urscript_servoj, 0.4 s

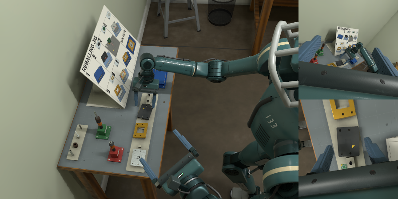R joints 44 18 -17 68 49 -99 103, 573 -202 65, 7 41 -91, 100 0 7, 67. L joints 35 29 16 134 -101 80 16, 425 190 446, 66 -75 -7, -70 -65 30, 110. Torso joints 406. Base. Camera 325 569 1240, 16 -55 -82, -98 -16 -9
servoj([0.7696, 0.3164, -0.2930, 1.1884, 0.8586, -1.7289, 1.7949]) # right
rq_move(100) # right
servoj([0.6032, 0.5124, 0.2745, 2.3336, -1.7567, 1.3954, 0.2839]) # left
rq_move(0) # left
set_torso([0.406])
set_base([0.000, 0.000, 0.0000])

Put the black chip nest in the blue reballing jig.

servoj([0.7525, 0.2841, -0.2515, 1.1778, 0.8488, -1.7141, 1.9409]) # right
